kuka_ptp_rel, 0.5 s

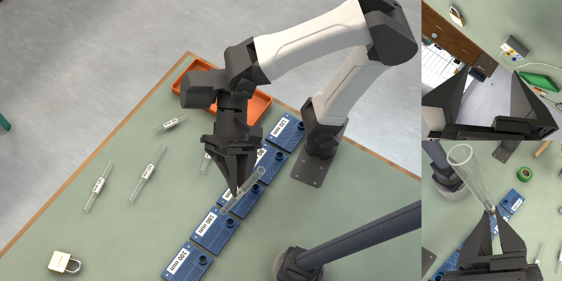R joints 33 -19 133 53 42 81, 151 -54 154, -29 70 -65, 73 60 33, 13. L joints -28 -45 150 29 59 4, 289 319 103, 78 -17 -60, -12 90 -42, 75. Camera -9 373 1075, 23 -46 -85, -90 -43 -1

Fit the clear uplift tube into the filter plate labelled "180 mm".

R: PTP_REL {A1 -0.54, A2 -1.13, A3 2.70, A4 -0.71, A5 -1.99, A6 8.32}
R: GRIP(2.8)
